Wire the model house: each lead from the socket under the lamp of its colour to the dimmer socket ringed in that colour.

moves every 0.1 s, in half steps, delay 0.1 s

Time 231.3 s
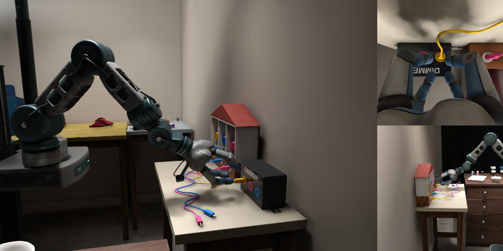C510 R533571456584553513526440576039t500468657i527500657m500527657r473500657e432482448

R471494468499536508500
R471494466501536508500
R473496462501538508500
R473500464501538508500
R475502464501538508500
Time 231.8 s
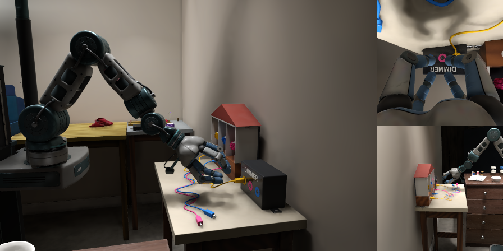C510 R526569447580558487552443563035t500473657i527500657m500527657r473500657e428475457

R475502462503538508500
R475504460503538508500
R477504458503538508500
R477506458503536508500
R479508460504536506500
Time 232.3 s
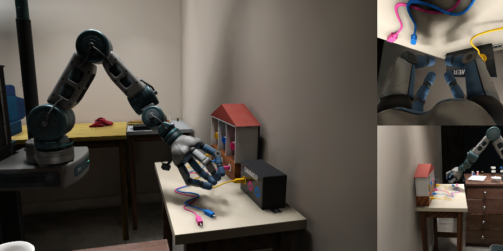C510 R519570436568564464573446541035t500473657i527500657m500527657r473500657e430473462

R481512459504538506500
R485514461504536506500
R489516467504530506500
R494516474502524504500
R497516484502518504500
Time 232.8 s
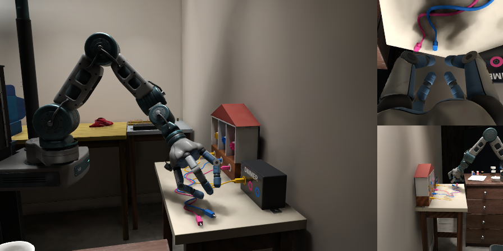C510 R514573426550569448585449514035t500473657i527500657m500527657r473500657e436475465

R501514490502510502500
R502508494
hold
hold
R500510500
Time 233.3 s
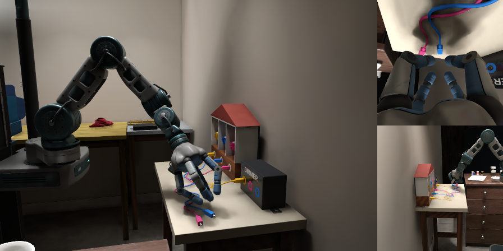C510 R513576423545571445586450506035t500473657i527500657m500527657r473500657e439477465

R502522498498498502500
R502526496
R502524498
R500518498
R500512500
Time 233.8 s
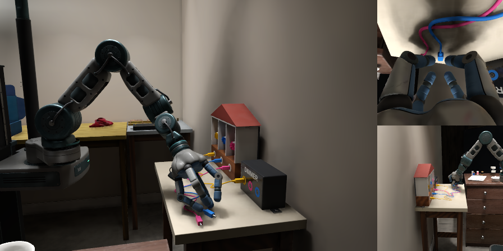C510 R513582422544571445587451507035t500473657i527500657m500527657r473500657e442480465

R500506500
hold
hold
hold
R500504500t500504500i496500500m500496500r504500500
R500508502
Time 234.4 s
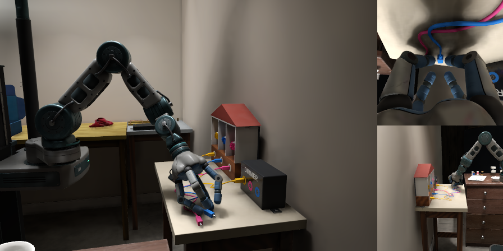C510 R514583422545571445587451507035t500473657i527500657m500527657r473500657e443481465

R500508502t500504500m500496500r504500500
R500508500t500504500i496500500m500496500r504500500
R500508500t500504500i496500500m500496500r504500500
R502508500t500504500m500496500r504500500
R500508500t500499500i502500500m500495500r504500500
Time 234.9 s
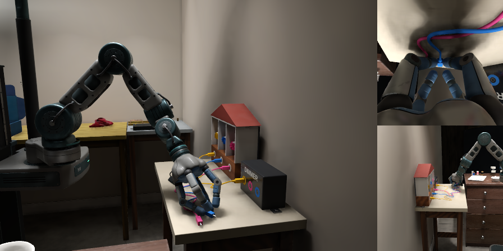C510 R514585423545571445587451507022t500480657i521500657m500521657r479500657e445482466

R500510500r504500500
Ri503500501m500495500r504500500
R500510500m500495500r504500500
Rm500495500r504500500
R500512500m500495500r504500500
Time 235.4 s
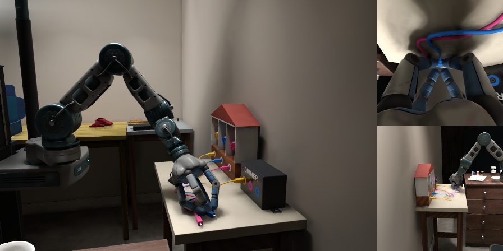C510 R514585423545570445586450507015t500480656i520500656m500514657r485500657e445483466

Rm500495500r504500500
Rm500495500r505500500
R500510500m500495500r505500500
R500508500r506500499
R500504500i502500501m500496498r503500498
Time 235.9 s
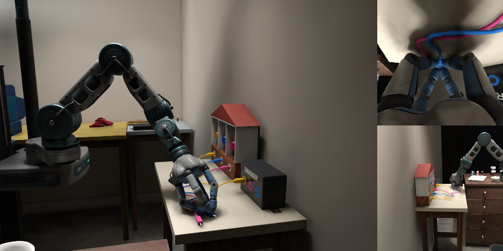C510 R514585423545570445586450507011t500480656i520500656m500510659r488500659e445483466

R500498500500498500500t500507497i488500495m500483489r517500490
R502488502500494500500t500516491i475500486m500470478r529500479
R506476504500488500500t500519489i471500482m500467475r533500476
R512468505498478498500t500513493i481500489m500476483r525500483
R519466509498470498500t500507497i488500494m500483489r518500489
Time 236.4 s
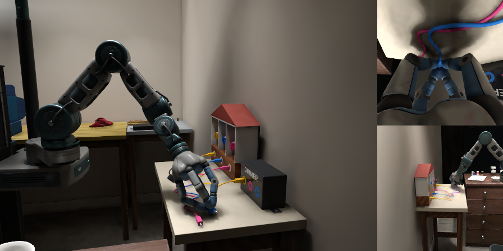C510 R515582423548570448586450512006t500482655i518500655m500507657r490500657e443481465

R523468510498464498500t500509496i484500492m500479487r521500487
R525472510500464498500t500509496i486500493m500481488r520500488
R525478510500464496500
R527480510500464496500t500511495i482500490m500477485r523500485
R527484510498462496500t500509496i485500492m500481488r520500488
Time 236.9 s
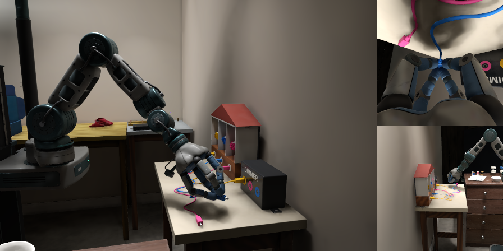C510 R521575426564568464577449539007t500481655i518500656m500507657r490500657e434476458

R527484508498462496500
R529486510500462496500t500511494i482500490m500477485r523500485
R529486510502464498500t500514493i478500488m500474482r527500482
R529490510502464498500t500516491i475500484m500471478r530500478
R529490510500462496500t500518490i472500482m500468475r533500476
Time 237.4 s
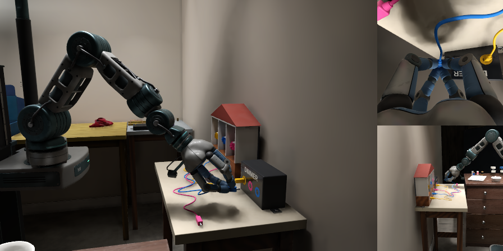C510 R529571430574566487558447562006t500482655i518500655m500507657r490500657e430477448

R531492510500462496500t500520488i469500479m500465471r536500472
R531494508502464496500
R529498506502470498500
R523500506502474498500m500466472
R519502507500482498500t500517490i472500482m500468475r533500475
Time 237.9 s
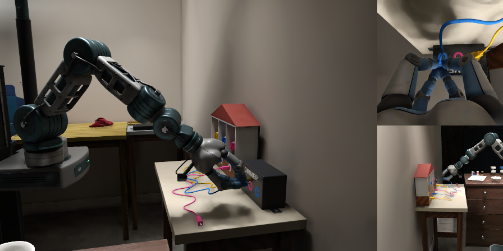C510 R537569432576564510535446576005t500482655i517500655m500506657r490500657e432482439

R514504503500490498500t500512494i479500488m500475482r526500482
hold
hold
Rt500511495i482499490m500478485r523500485
R500500500t500507497i488499493m500483489r518500489
hold
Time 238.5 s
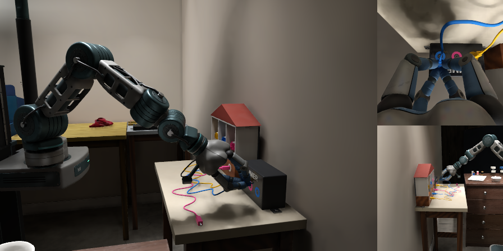C510 R539569433576563515529446579006t500482655i518500655m500507657r490500657e434485436

R502504500500498502500t500508496i486499493m500482489r519500489
R502512500500498504500
R502520500500498506500e507518493
R504524502499498508500
R504522502499498510500
